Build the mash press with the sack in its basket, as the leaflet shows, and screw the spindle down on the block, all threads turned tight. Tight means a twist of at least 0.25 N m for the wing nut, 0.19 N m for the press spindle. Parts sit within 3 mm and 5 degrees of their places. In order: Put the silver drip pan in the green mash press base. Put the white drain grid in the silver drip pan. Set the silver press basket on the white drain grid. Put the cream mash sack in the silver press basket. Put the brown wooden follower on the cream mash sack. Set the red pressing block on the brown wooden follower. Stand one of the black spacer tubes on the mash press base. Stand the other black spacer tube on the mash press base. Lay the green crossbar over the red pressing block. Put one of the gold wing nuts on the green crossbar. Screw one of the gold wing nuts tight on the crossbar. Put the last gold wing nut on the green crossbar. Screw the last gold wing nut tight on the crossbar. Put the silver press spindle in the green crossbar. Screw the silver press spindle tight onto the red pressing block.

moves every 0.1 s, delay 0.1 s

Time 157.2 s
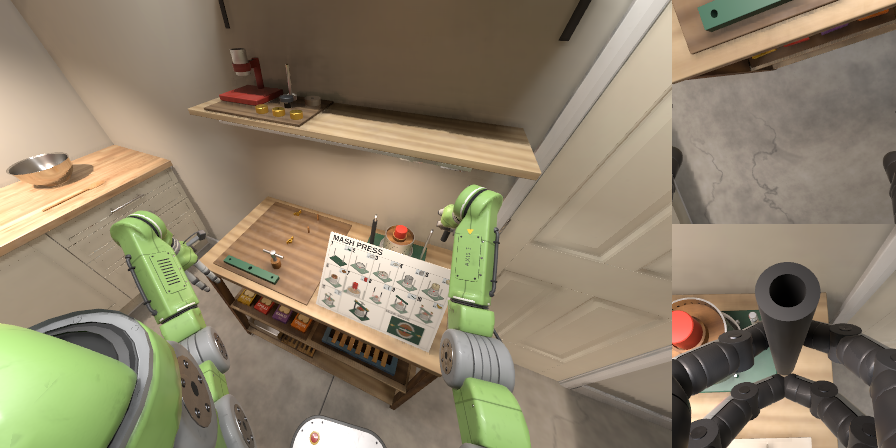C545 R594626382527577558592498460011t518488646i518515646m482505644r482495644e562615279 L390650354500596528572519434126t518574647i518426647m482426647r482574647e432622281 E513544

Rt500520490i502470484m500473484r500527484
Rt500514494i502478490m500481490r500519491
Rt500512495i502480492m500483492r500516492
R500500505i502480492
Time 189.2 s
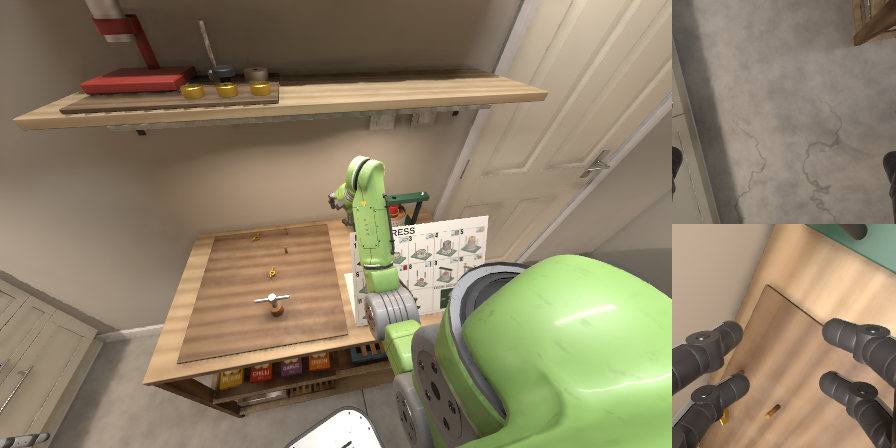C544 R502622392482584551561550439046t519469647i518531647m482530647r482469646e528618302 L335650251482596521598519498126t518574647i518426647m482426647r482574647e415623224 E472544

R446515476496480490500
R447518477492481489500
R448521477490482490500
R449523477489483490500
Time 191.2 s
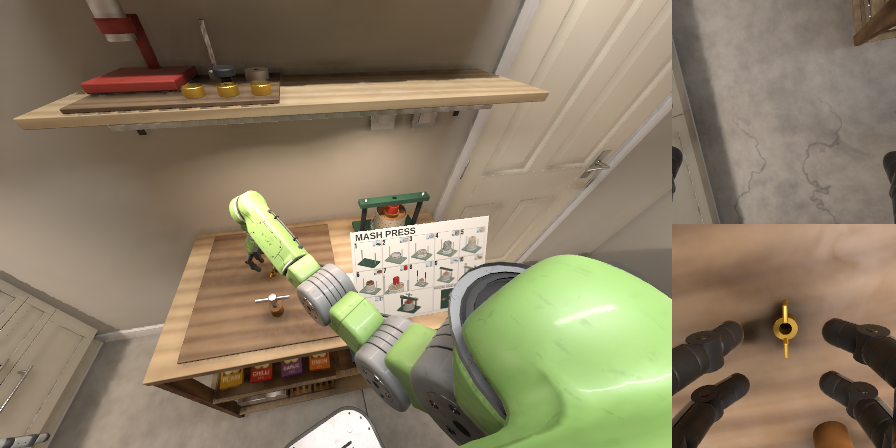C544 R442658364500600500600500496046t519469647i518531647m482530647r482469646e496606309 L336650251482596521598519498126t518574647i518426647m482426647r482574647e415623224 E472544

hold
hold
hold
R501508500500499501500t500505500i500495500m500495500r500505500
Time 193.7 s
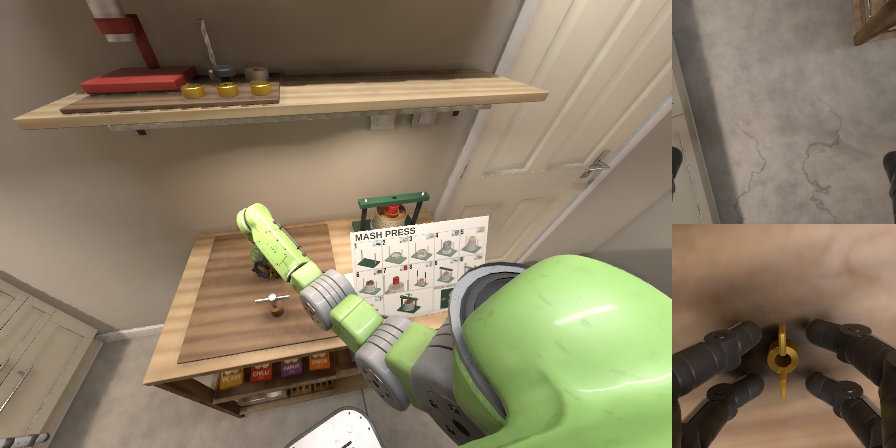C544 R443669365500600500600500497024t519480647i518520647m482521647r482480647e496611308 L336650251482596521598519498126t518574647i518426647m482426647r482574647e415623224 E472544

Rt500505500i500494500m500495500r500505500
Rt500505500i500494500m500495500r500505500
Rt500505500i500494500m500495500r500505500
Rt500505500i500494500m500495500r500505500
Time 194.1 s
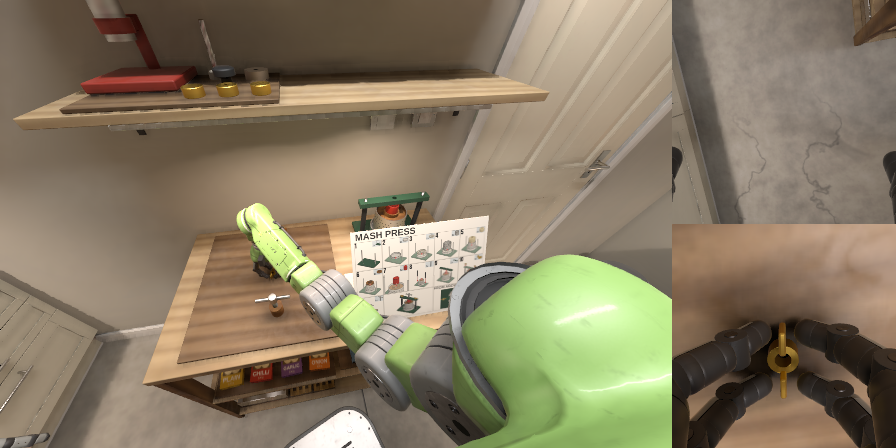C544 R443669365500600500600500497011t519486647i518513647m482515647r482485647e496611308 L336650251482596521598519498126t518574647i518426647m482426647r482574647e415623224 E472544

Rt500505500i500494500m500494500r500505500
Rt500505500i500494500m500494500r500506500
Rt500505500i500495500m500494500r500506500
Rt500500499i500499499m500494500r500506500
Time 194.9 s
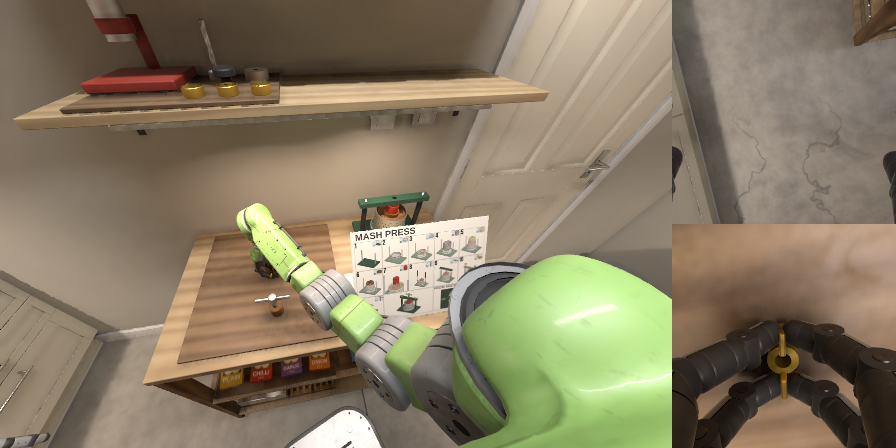C544 R443669365500600500600500497000t519492646i518506646m482507646r482493646e496611308 L336650251482596521598519498126t518574647i518426647m482426647r482574647e415623224 E472544

hold
Rr500539471
R501493499500499500500
R502484499
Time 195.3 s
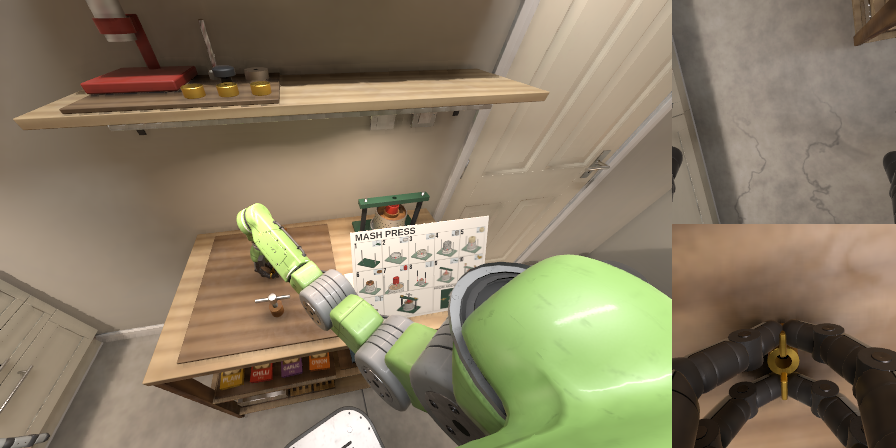C544 R443669365500600500600500497000t519493646i518506646m482506646r482493646e496611308 L336650251482596521598519498126t518574647i518426647m482426647r482574647e415623224 E472544

R506476502500498500500
R512471508499497500500
R523472515499495499500
R535476523499494499500
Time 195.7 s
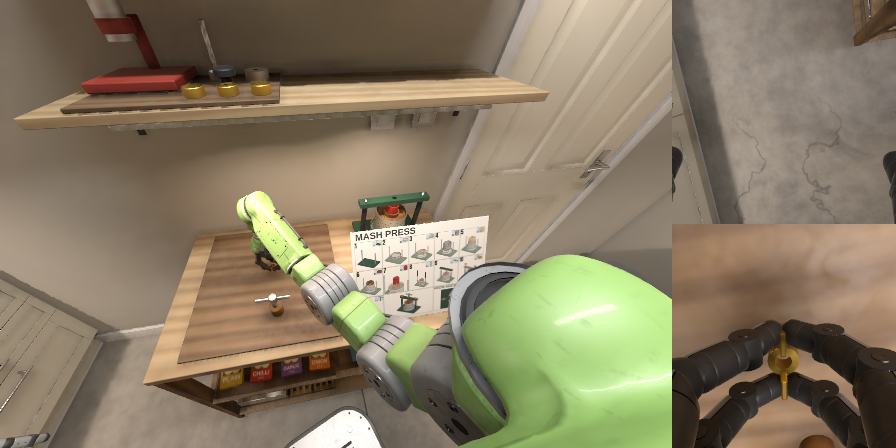C544 R446658367500600500600500501000t519493646i518506646m482506646r482493646e497607310 L336650251482596521598519498126t518574647i518426647m482426647r482574647e416623224 E472544

R544483529499493500500
R549488532500492501500
R548488530500492500500
R545481528500493500500
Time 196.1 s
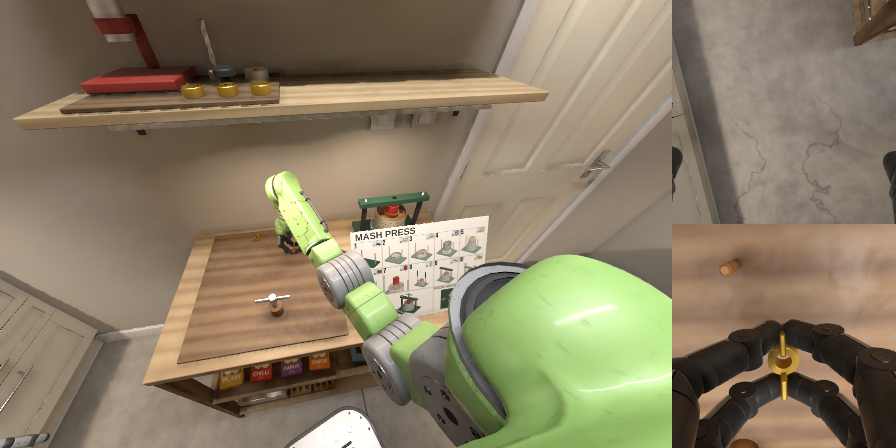C545 R465652380499600499599501513000t519493646i518506646m482506646r482493646e505602315 L336650251482596521598519498126t518574647i518426647m482426647r482574647e415623224 E472544

R541471527501494500500
R537463526501495500500
R534457524500495500500
R533456523500496500500
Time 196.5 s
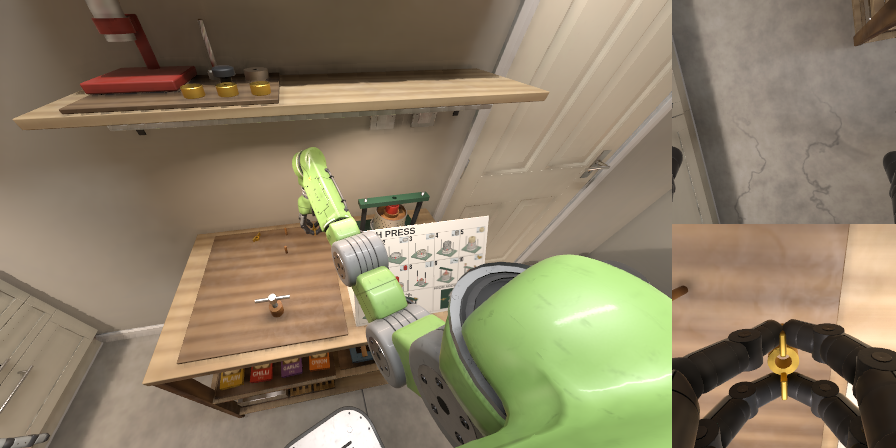C544 R482638392499600500598501522000t519493646i518506646m482506646r482493646e512593322 L336650251482596521598519498126t518574647i518426647m482426647r482574647e415623224 E472544

R533457522501496500500
R533460521501496499500e511470519
R531468518500497499500
R529480514500497500500e511485513
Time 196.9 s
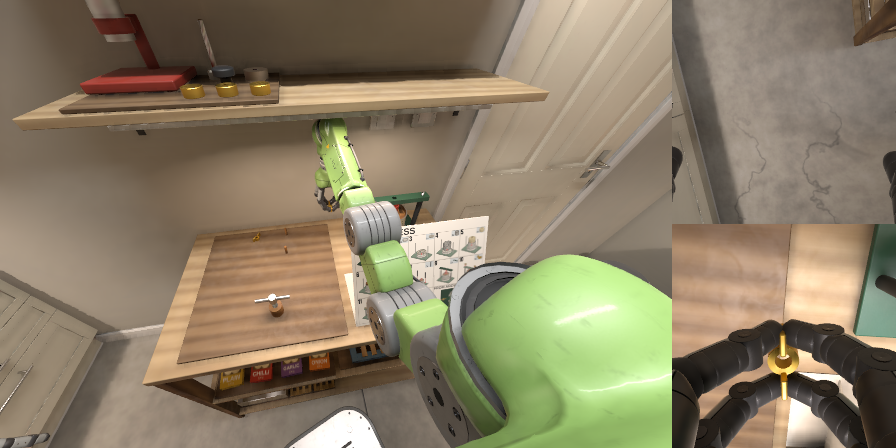C545 R496620402499600500596501527000t519493646i518506646m482506646r482493646e518579329 L336650251482596521598519498126t518574647i518426647m482426647r482574647e415623224 E472544

R522490509e508496508
R510496503e503501505 Le500498500
hold
R500500498501500499500
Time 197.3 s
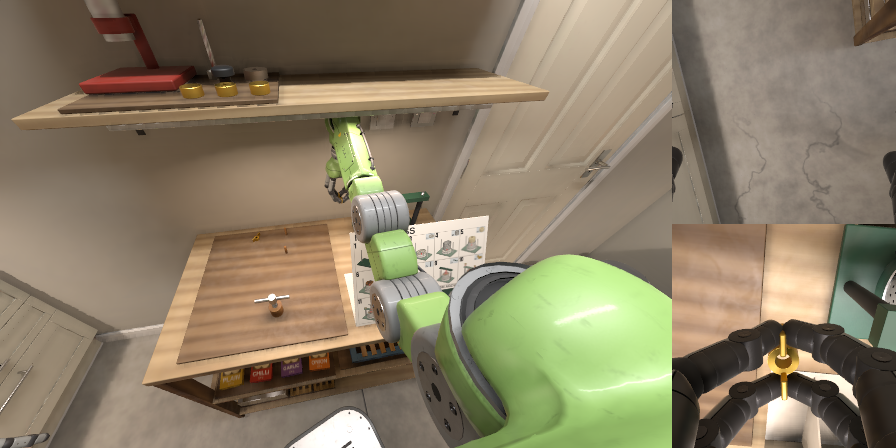C545 R503617406499600500596501530000t519493646i518506646m482506646r482493646e521575333 L335650251481596521598519498126t518574647i518426647m482426647r482574647e415623224 E472544

hold
hold
R513499503
R525499507
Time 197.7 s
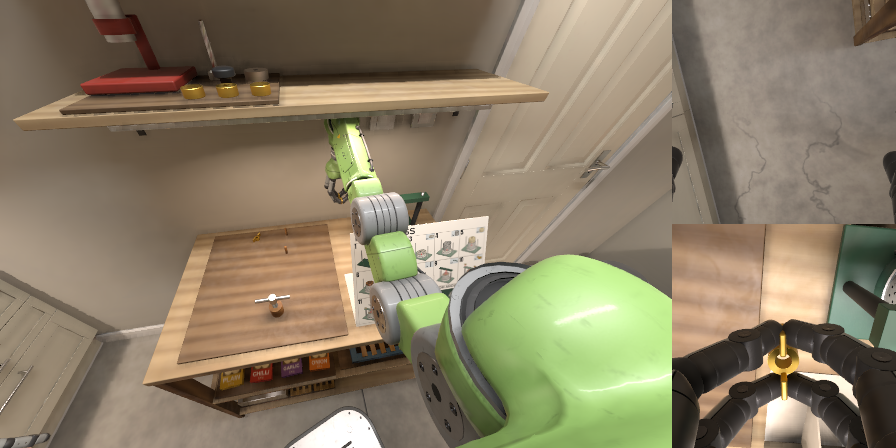C545 R503617406500600500595500530000t519493646i518506646m482506646r482493646e521576333 L336650251482596521598519498126t518574647i518426647m482426647r482574647e415623224 E472544

R530499509501500500500
R530500508
R530500508501500499500
R529499507
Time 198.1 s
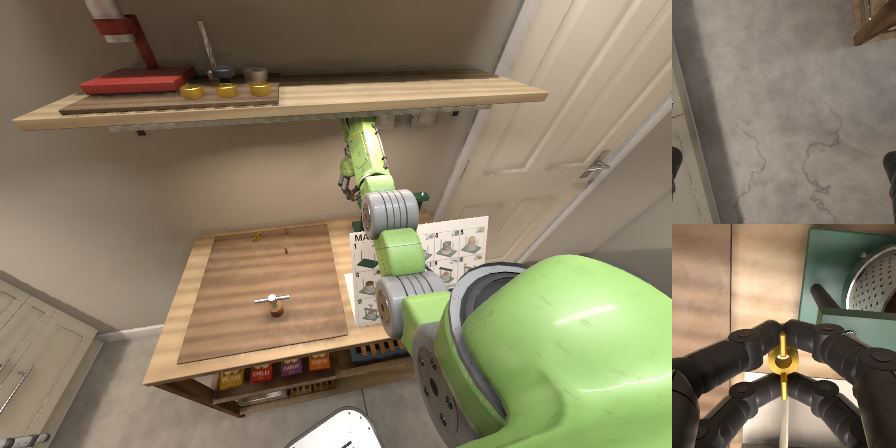C545 R516617410500600501596500530000t519493646i518506646m482506646r482493646e527575335 L335650251482596521598519498126t518574647i518426647m482426647r482574647e415623224 E472544

R523499506501500499500
R518499504
R512499502
R507501501
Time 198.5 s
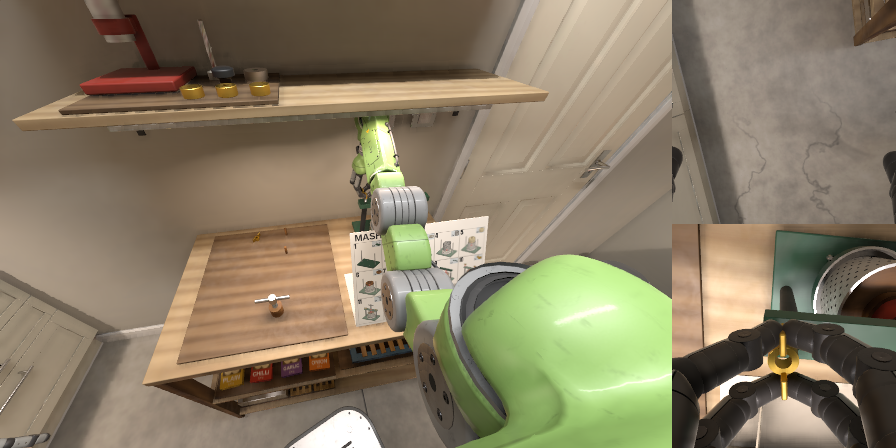C545 R525617413501600502595498530000t519493646i518506646m482506646r482493646e531574337 L335650251482596521598519498126t518574647i518426647m482426647r482574647e415623224 E472544

R503502500501500499500
hold
R500501498
hold
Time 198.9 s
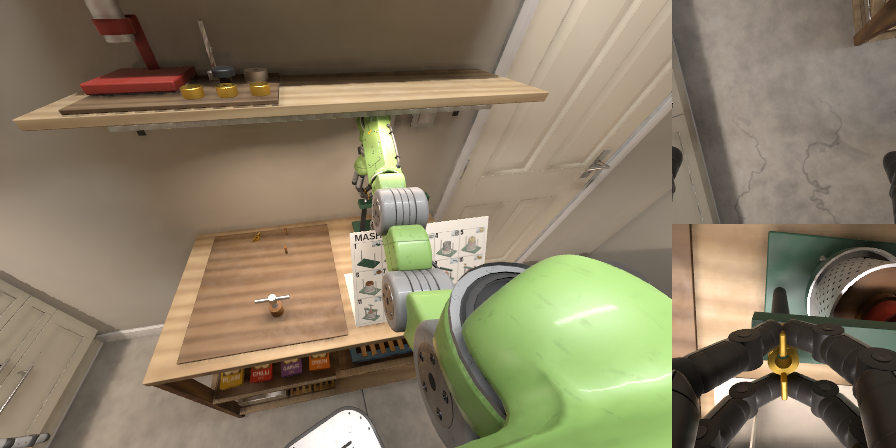C545 R526618413502600503595497530000t519493646i518506646m482506646r482493646e532574337 L335650251482596521598519498126t518574647i518426647m482426647r482574647e415623224 E472544

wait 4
R500499498
R500499498500500501500
hold
hold
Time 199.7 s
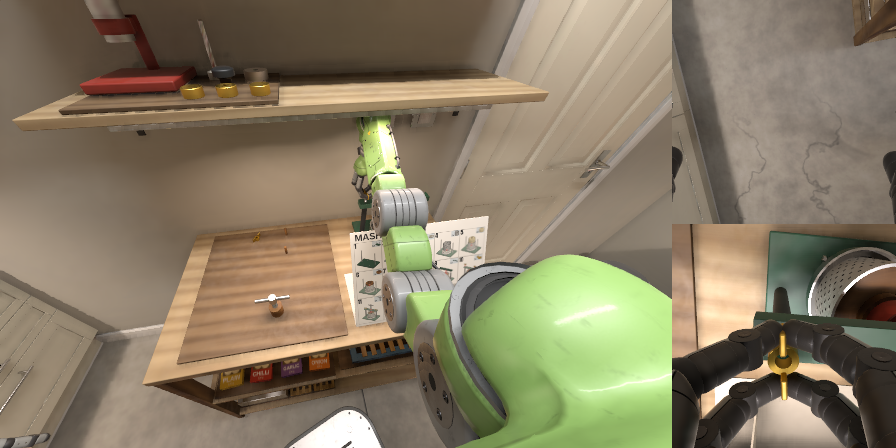C545 R526618413501600503595498530000t519493646i518506646m482506646r482493646e532575337 L335650251482596521598519498126t518574647i518426647m482426647r482574647e415623224 E472544

hold
R502500499
hold
R501501498
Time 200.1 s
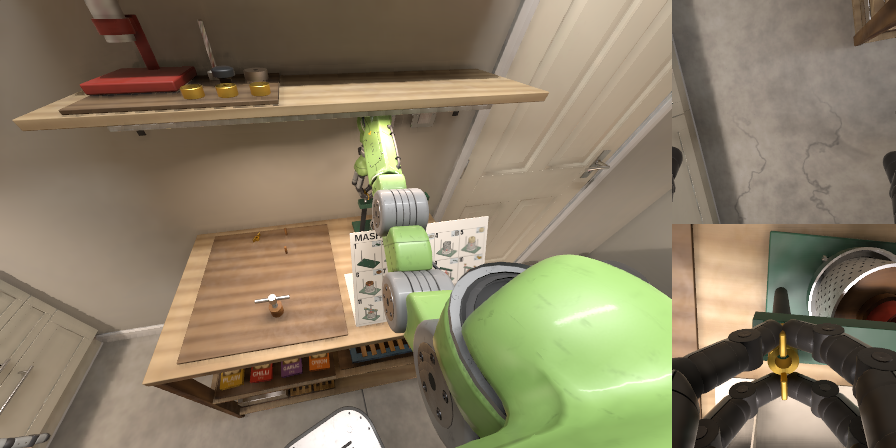C545 R527618413501600503595498530000t519493646i518506646m482506646r482493646e532575337 L335650251482596521598519498126t518574647i518426647m482426647r482574647e415623224 E472544

R500504498
R500505499
R501504499
R501504498
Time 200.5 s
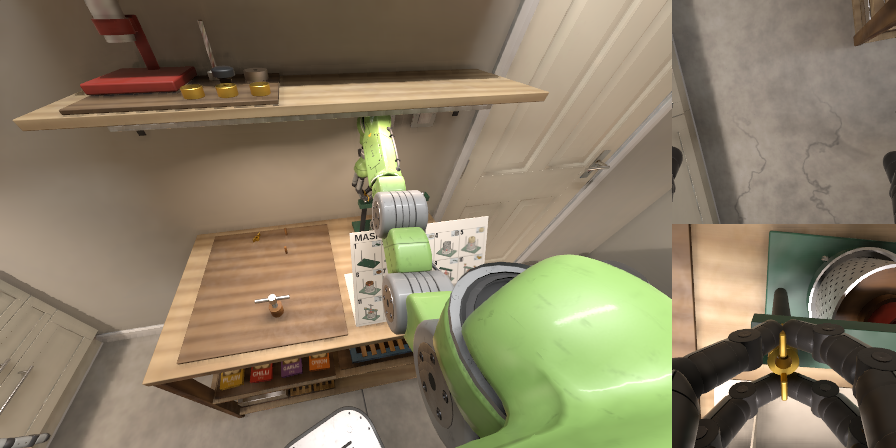C544 R526620413501600503595498530000t519493646i518506646m482506646r482493646e532576337 L335650251482596521598519498126t518574647i518426647m482426647r482574647e415623224 E472544

hold
hold
hold
hold
R501498500500524500500
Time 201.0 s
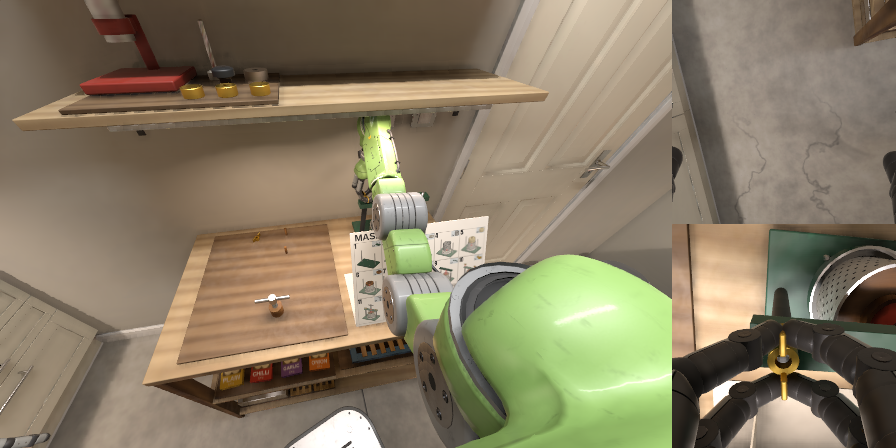C545 R527621413501600502595498530000t519493646i518506646m482506646r482493646e532577337 L335650251482596521598519498126t518574647i518426647m482426647r482574647e415623224 E472544

R501498500500549500500
R501498500500558499500
R501498500500559500500
R501498499500559500500e500501506
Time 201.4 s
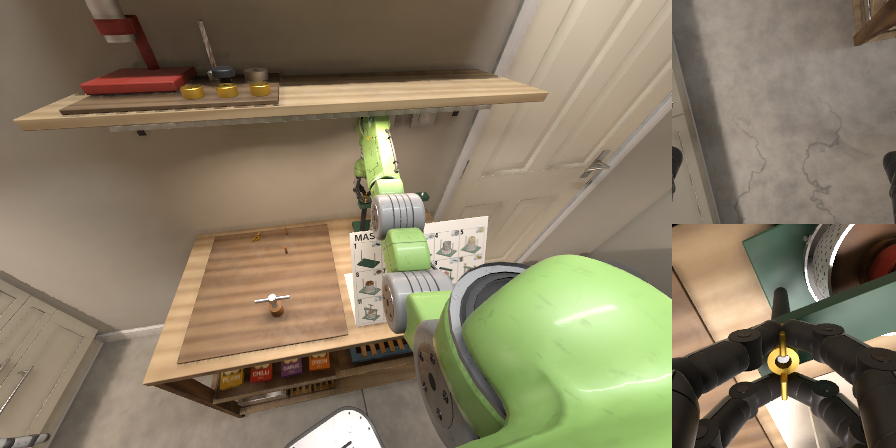C544 R527621413503600501596498473000t519493646i518506646m482506646r482493646e532579339 L335650251482596521598519498126t518574647i518426647m482426647r482574647e415623224 E472544

R502498499500559500500e500496504
R502498499500558500500e500496503
R502498499500559500500e501497503
R501498499500559500500e501497503
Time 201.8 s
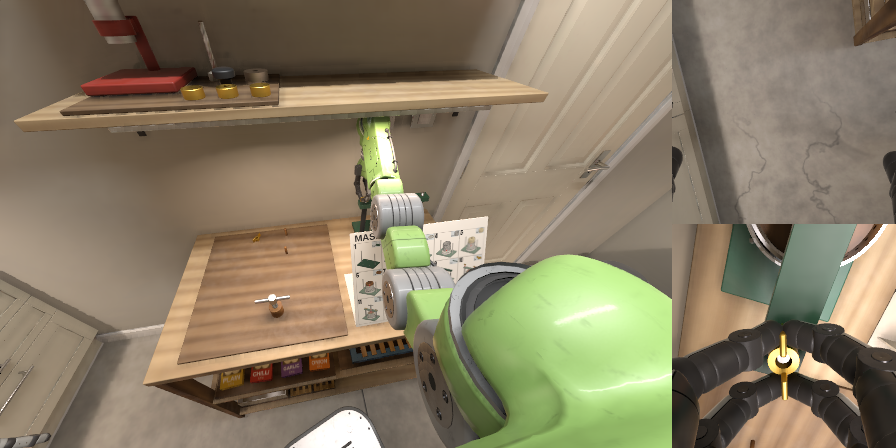C545 R527622413502600498539498408000t519493646i518506646m482506646r482493646e532580340 L335650251482596521598519498126t518574647i518426647m482426647r482574647e415623224 E472544

R501498499500555500500e501496502
R501498499500534500500
hold
hold
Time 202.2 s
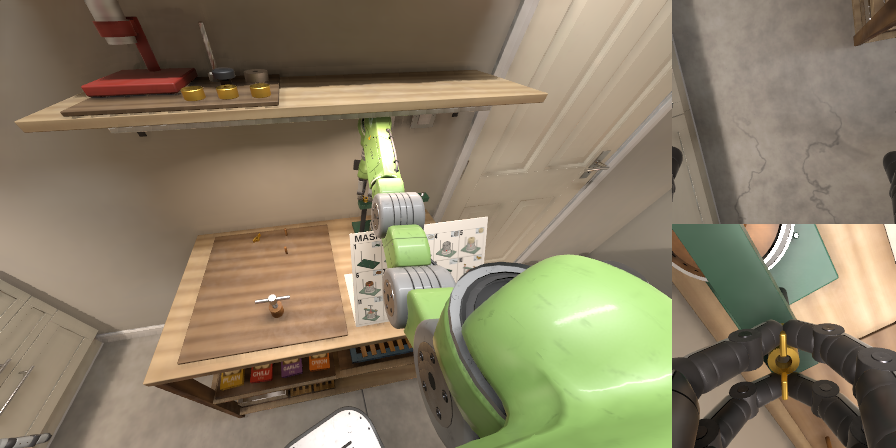C545 R527622413500600497468497405000t519493646i518506646m482506646r482493646e532580340 L335650251482596521598519498126t518574647i518426647m482426647r482574647e415623224 E472544

hold
Rt500515492i500477487m500478488r500522488
Rt499500500i500499500m500499500r500501500
Rt500499500i500501500m500501500r500499500
Rt500498500i500501500m500501500r500499500
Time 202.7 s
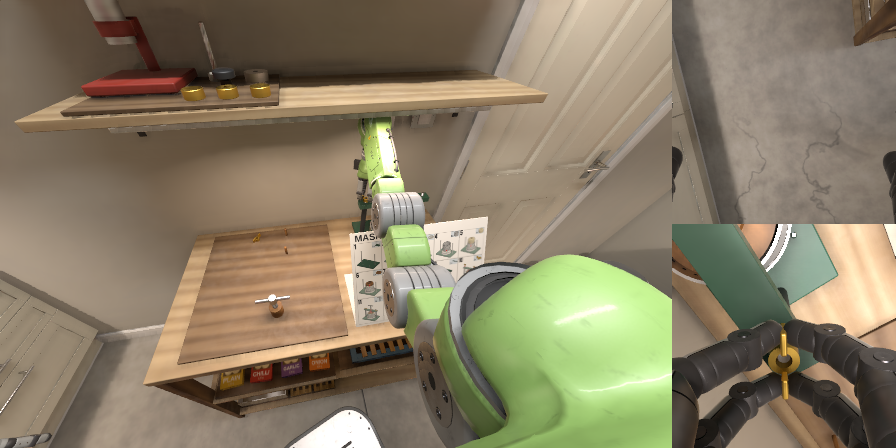C545 R527622413500600497467497406000t518492646i518508647m482508647r482492646e532580340 L335650251482596521598519498126t518574647i518426647m482426647r482574647e415623224 E472544

Rt500498499i500501499m500501499r500498499
Rt500498499i500501499m500501499r500498499
Rt500492500i500509499m500508499r500492500
Rt500486501i500517499m500516500r500486501
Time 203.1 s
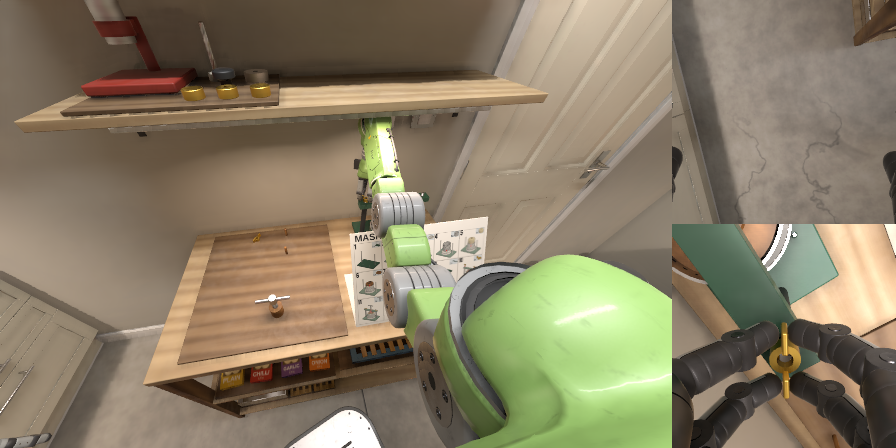C545 R527622413500600497467497406005t518489645i518510647m482511646r482490646e533579340 L335651251482596521598519498126t518574647i518426647m482426647r482574647e415623224 E472544

Rt500482501i500519500m500519500r500482501
Rt500481500i500519500m500519500r500481500
Rt500482500i500517500m500518500r500481500
Rt500482500i500518500m500518500r500481500
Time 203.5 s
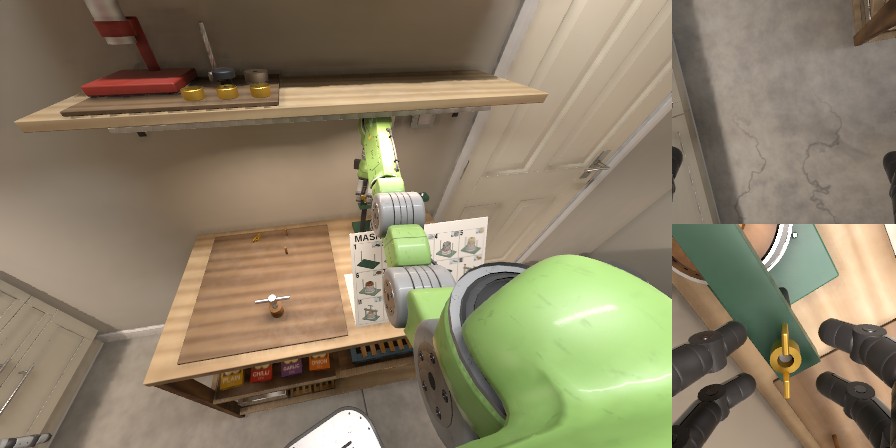C545 R527622413500600497467497406047t518468646i518531646m482531646r482471647e533579340 L335650251482596521598519498126t518574647i518426647m482426647r482574647e415623224 E472544

Rt500482500i500518500m500518500r500480500
Rt500487500i500515500m500514500r500485500
Ri500509500m500509500
hold
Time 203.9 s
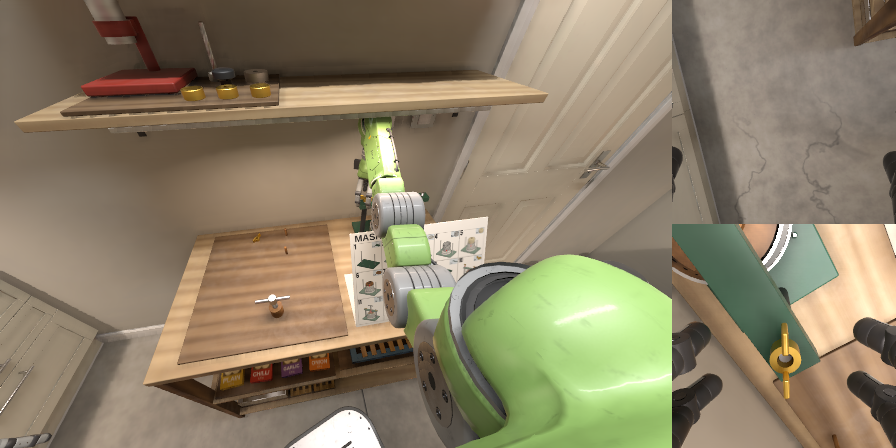C545 R527622413500600497467497406086t518448647i518551647m482550647r482450647e533579340 L335650251482596521598519498126t518574647i518426647m482426647r482574647e415623224 E472544

hold
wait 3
R501496499
R501490499
R501487498
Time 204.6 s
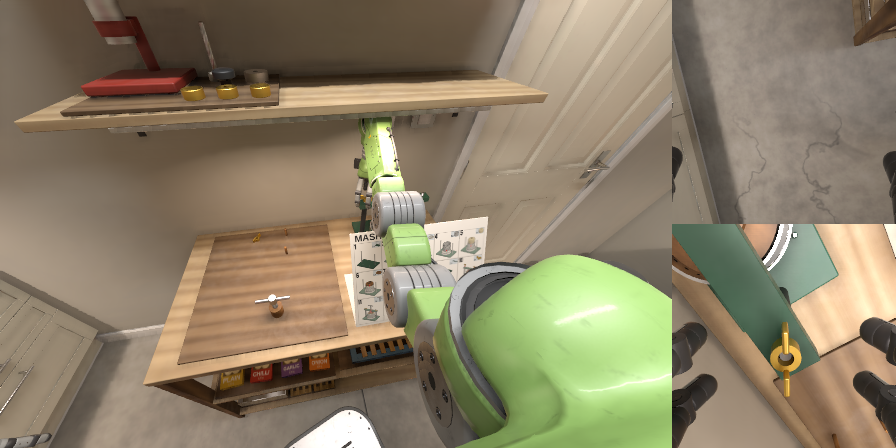C545 R527621413500600497467497406090t518447647i518553647m482553647r482448647e533579340 L335650251482596521598519498126t518574647i518426647m482426647r482574647e415623224 E472544

R501489498501498500500
R501493498502494500500
R501497497503489500500
R502502497504484499500
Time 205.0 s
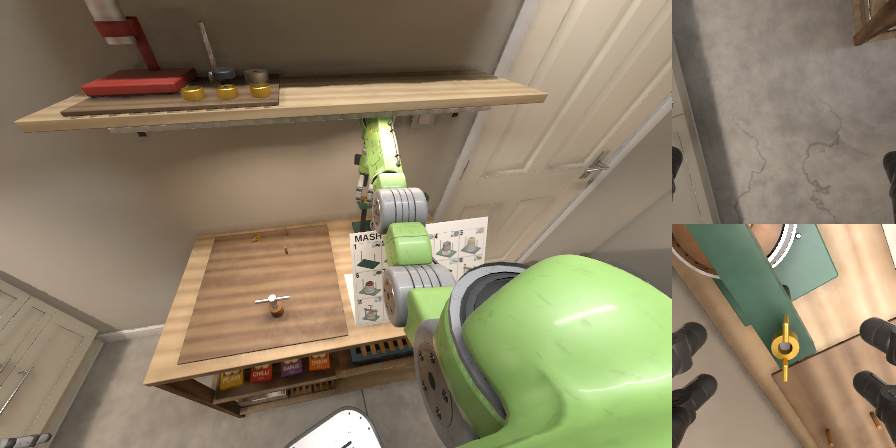C545 R527617413500600499473499404090t518447647i518553647m482553647r482448647e533576340 L335650251482596521598519498126t518574647i518426647m482426647r482574647e415623224 E472544

R504508497506479499500
R506511497507476499500
R509512497508475498500e504519485 Le499501501
R511509498509474497500e505518484
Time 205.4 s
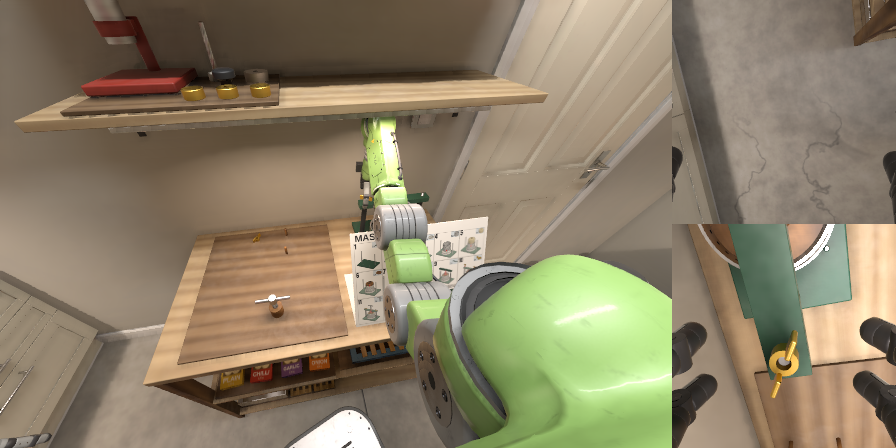C545 R529621412501600509506509401090t518447647i518553647m482553647r482448647e533583335 L335651251482596521598519498126t518574647i518426647m482426647r482574647e415623224 E472544

R513505498509474496500
R514499500509475496500
R515494501510476496500
R515491501510476494500
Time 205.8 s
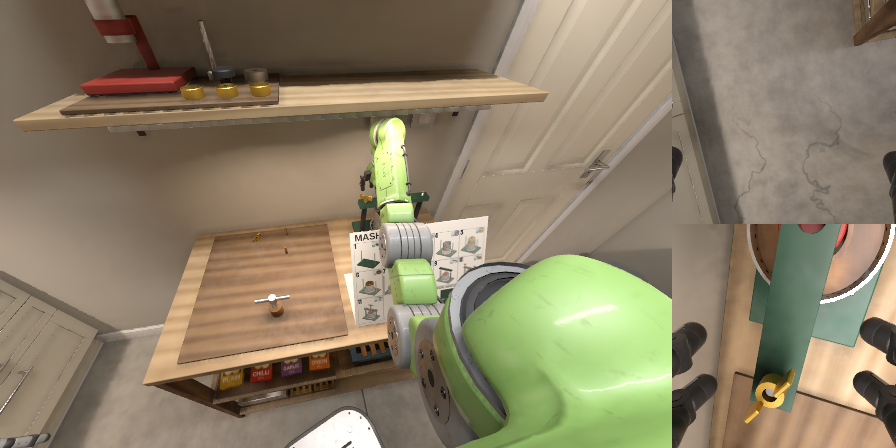C545 R535621413500597523544521413090t518447647i518553647m482553647r482448647e536590328 L335650251482596521598519498126t518574647i518426647m482426647r482574647e415623224 E472544

R514488501510476493500
R512486500509476492500
R508486498508475490500
R503488496506475489500
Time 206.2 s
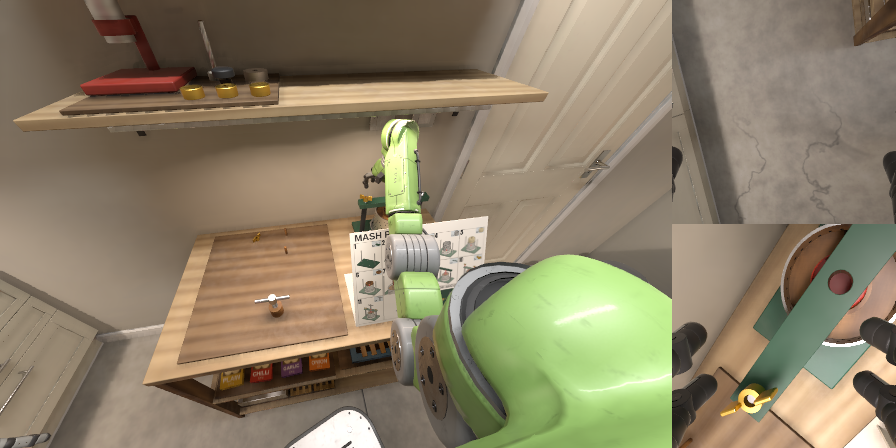C545 R540616414499593537575525439090t518447647i518553647m482553647r482448647e539594323 L335650251482596521598519498126t518574647i518426647m482426647r482574647e415623224 E472544

R498490493504475487500
R495493493503476487500
R494496493502478488500
R495499494500482490500
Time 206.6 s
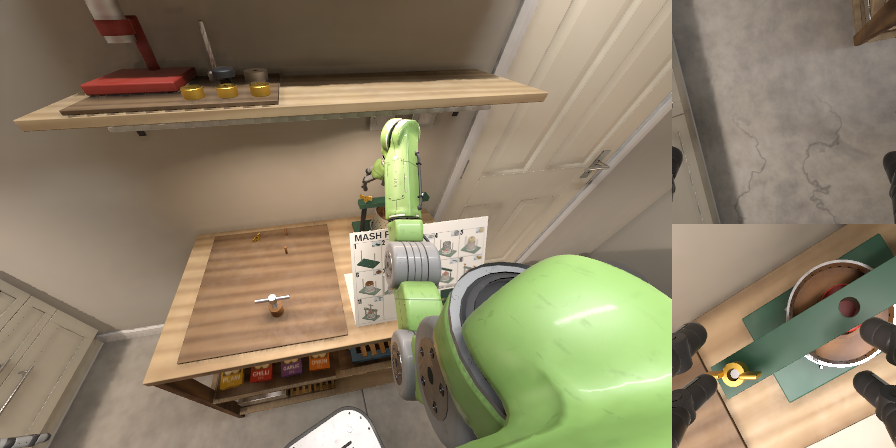C544 R539612412501590543596512473090t518447647i518553647m482553647r482448647e538594318 L335650251482596521598519498126t518574647i518426647m482426647r482574647e415623224 E472544

R497501496500486491500
R499502498500490494500
hold
hold
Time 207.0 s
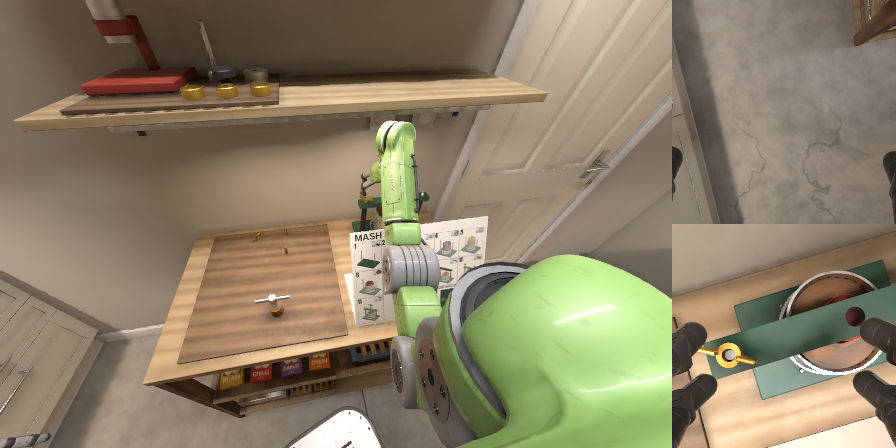C544 R538613411503590544600500492090t518447647i518553647m482553647r482448647e537595316 L335650251482596521598519498126t518574647i518426647m482426647r482574647e415623224 E472544

R501500499500500500500
hold
R500503499
R500510500
R500513500
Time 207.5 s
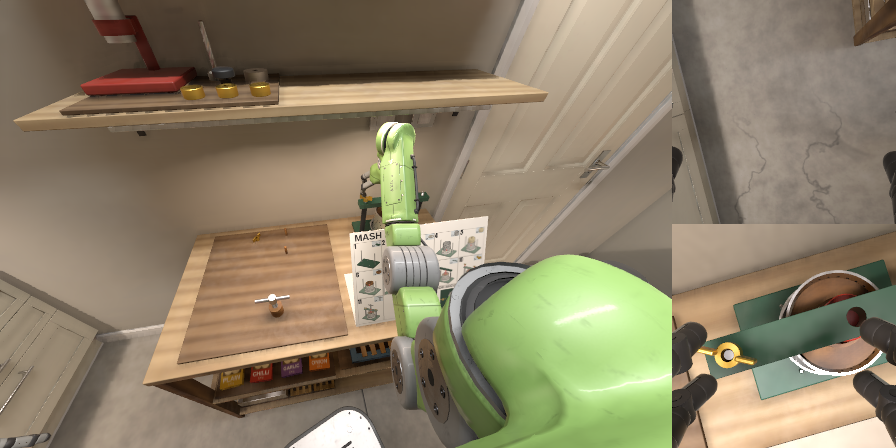C544 R537614411503590544600500492090t518447647i518553647m482553647r482448647e537595316 L335650251482596521598519498126t518574647i518426647m482426647r482574647e415623224 E472544

R500511500
R500507500
R499502500
R497500502
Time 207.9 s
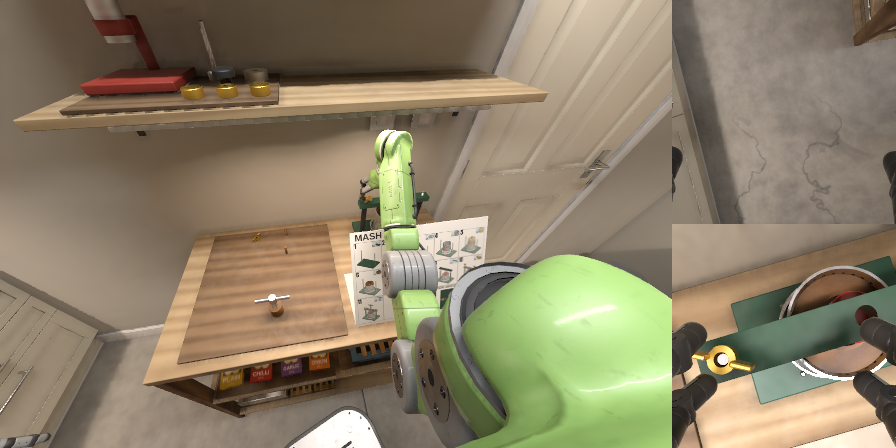C544 R537619411503590544600500492090t518447647i518553647m482553647r482448647e537598315 L335650251482596521598519498126t518574647i518426647m482426647r482574647e415623224 E472544

R495499505
R495499509
R497500513
R502499515
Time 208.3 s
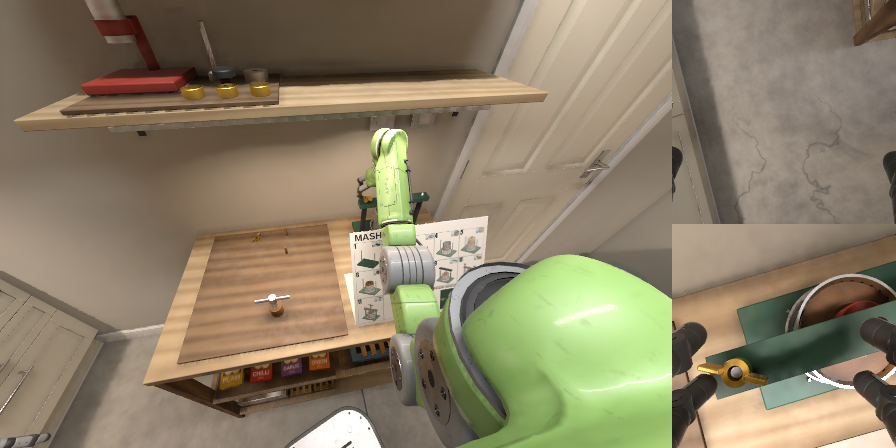C544 R535619415503590544600500492090t518447647i518553647m482553647r482448647e536597318 L335650251482596521598519498126t518574647i518426647m482426647r482574647e415623224 E472544

R508499514
R514500511
R518500505
R518500499
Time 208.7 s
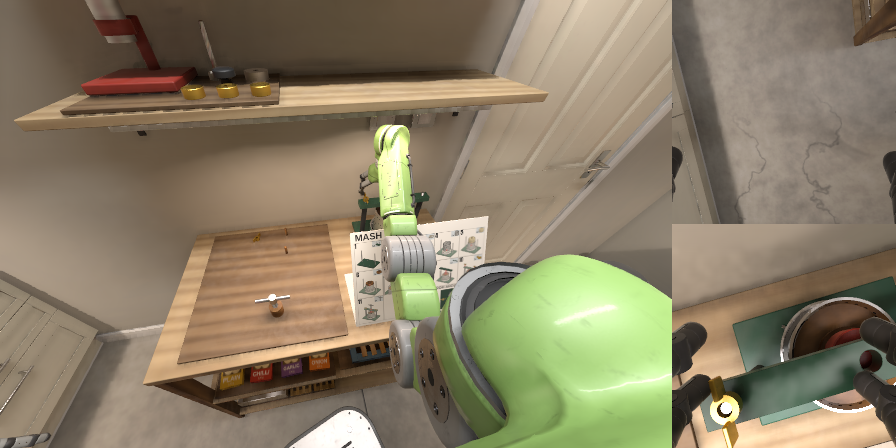C544 R539619420503590543600500492090t518447647i518553647m482553647r482444646e537594322 L335650251482596521598519498126t518574647i518426647m482426647r482574647e415623224 E472544

R517500493
R514499487r500506501
R509499483r500508501
R503500481r500509501
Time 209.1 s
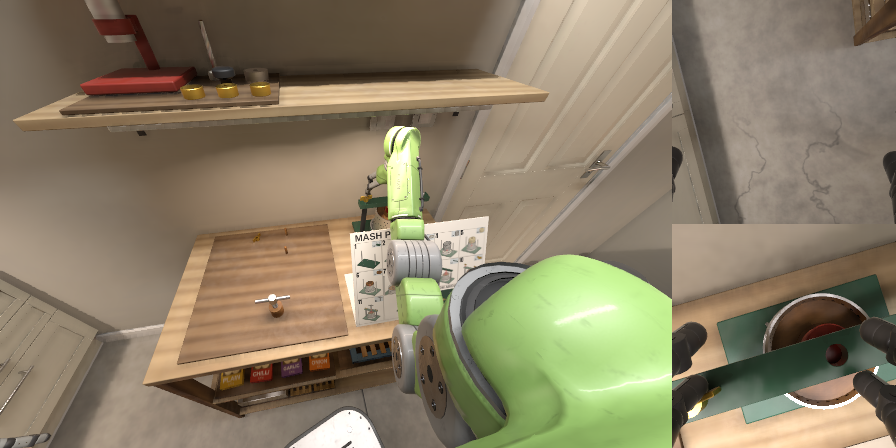C545 R545619417503590544600500491090t518447647i518553647m482553647r482442646e540596320 L336650251482596521598519498126t518574647i518426647m482426647r482574647e415623224 E472544

R496501481r500509501
R489501484
R484501490r500501500
R482501497r500498499
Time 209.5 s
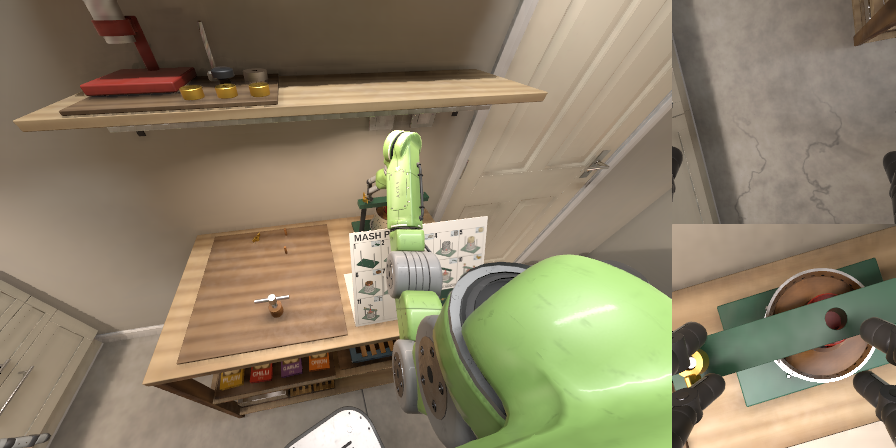C544 R542619411503589545600501491090t518447647i518553647m482553647r482453647e539599315 L335650251481596521598519498126t518574647i518426647m482426647r482574647e415623224 E472544

R483500503r500495499
R487500508r500493499
R490500513r500490500
R496500516r500488500
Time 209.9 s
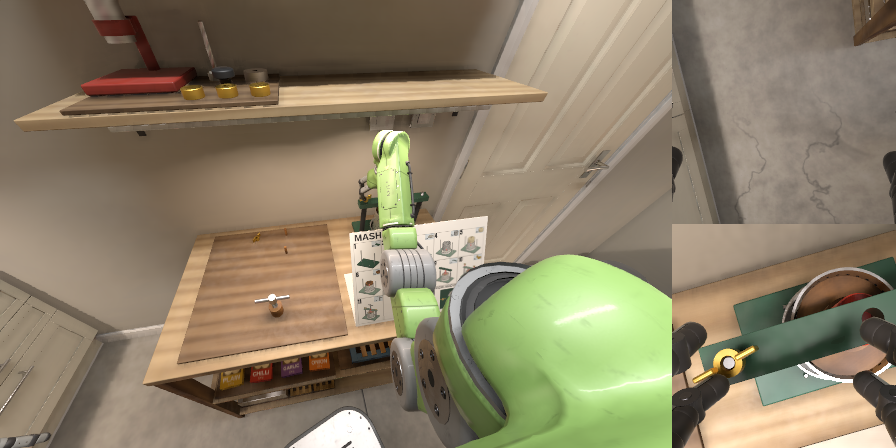C544 R535619413503590544600500492090t518447647i518553647m482553647r482456646e536598316 L335650252482596521598519498126t518574647i518426647m482426647r482574647e415623225 E472544

R503499517r500488500
R510499514
R515500510
R518500504r500501500
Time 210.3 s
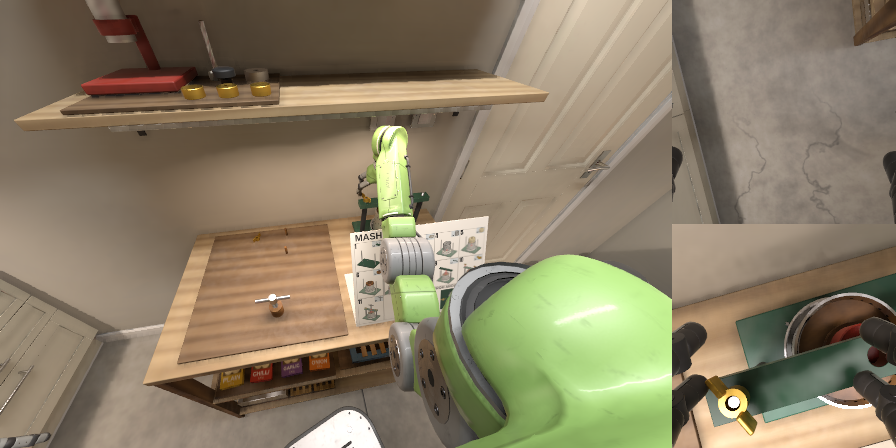C545 R537619419503590543600500492090t518447647i518553647m482553647r482441646e537595322 L335650251482596521598519498126t518574647i518426647m482426647r482574647e415623224 E472544

R518499498r500504500
R517499492r500506501
R513500487r500508501
R507499483r500510501
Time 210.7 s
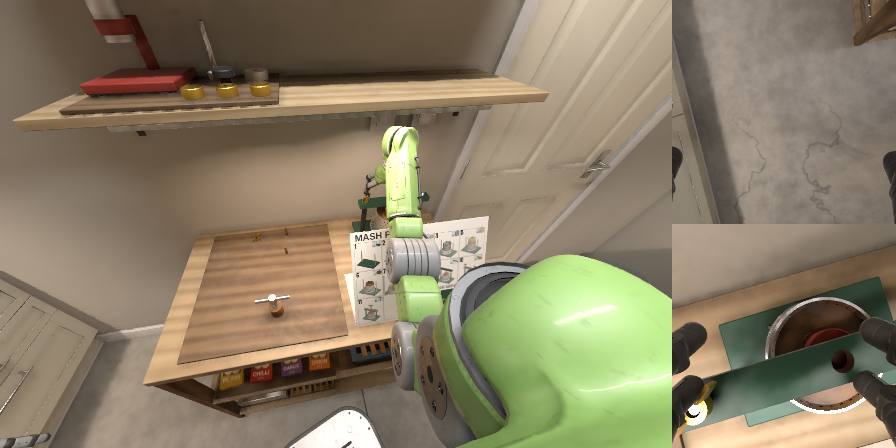C545 R544619418503590544600500492090t518447647i518553647m482553647r482439646e540595321 L335650251482596521598519498126t518574647i518426647m482426647r482574647e415623224 E472544

R501499480r500511501
R495501480r500510501
R489502484
R486501491
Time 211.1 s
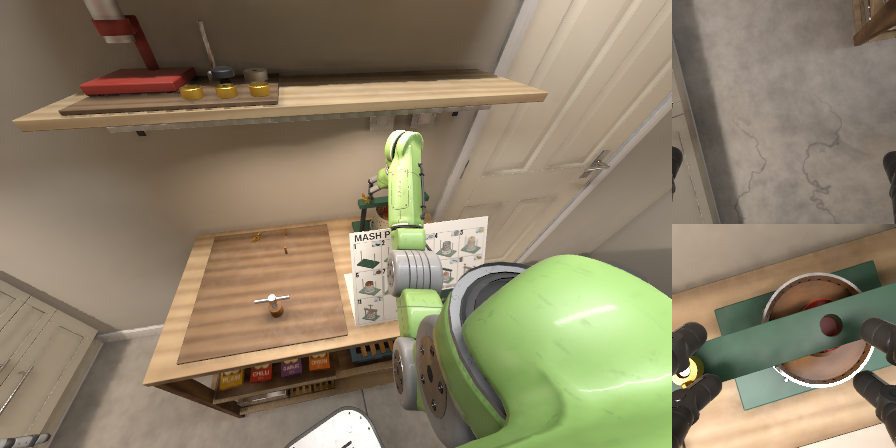C544 R543619412503589545600501491090t518447647i518553647m482553647r482452647e540598316 L335650251481596521598519498126t518574647i518426647m482426647r482574647e415623224 E472544

R487501497r500498500
R491500501r500495500
R494500501r500494500
Rr500492500
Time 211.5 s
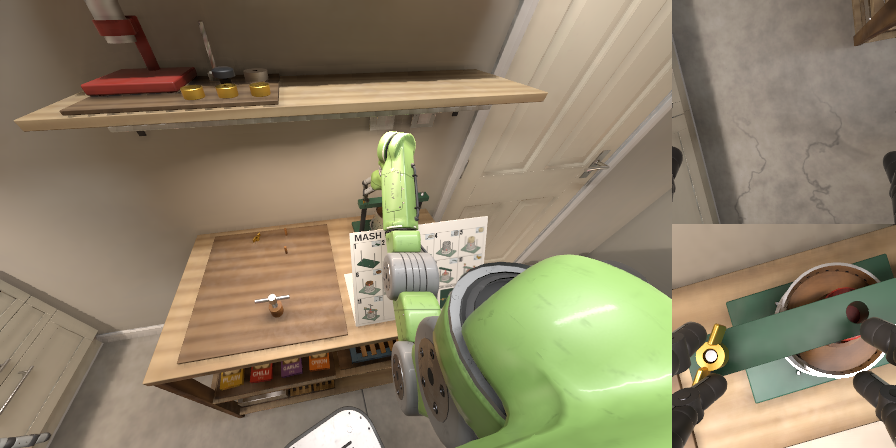C544 R539619411503590544600500492090t518447647i518553647m482553647r482454647e538599315 L335650251482596521598519498126t518574647i518426647m482426647r482574647e415623224 E472544

Rr500491499
Rr500490499
Rr500490499
Rr500490499
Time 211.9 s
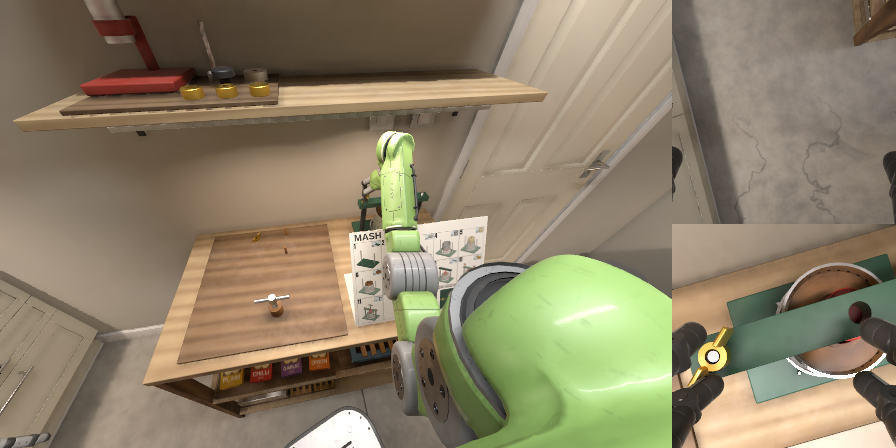C544 R538619411503590544600500492090t518447647i518553647m482553647r482451647e537599315 L335650251481596521598519498126t518574647i518426647m482426647r482574647e415623224 E472544

Rr500490499
Rr500490499
Rr500490498
hold
